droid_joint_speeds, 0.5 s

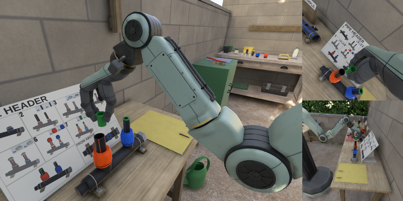R joints -13 28 108 6 -99 -8, 664 177 236, 1 0 -100, 92 40 1, 15, tips 20 39 148, 31 74 149, 8 73 150, -13 52 67. Torso joints 730. Base. Camera 287 359 475, 63 -65 -43, -71 -70 2

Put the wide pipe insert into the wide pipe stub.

[-0.06, -0.04, -0.05, -0.04, 0.07, 0.04, 1.00, 0.000, 0.000, 0.000, 0.000, 0.000, 0.000, 0.000, 0.000, 0.000, 0.000, 0.000, 0.000, 0.000, 0.000, 0.000, 0.000]
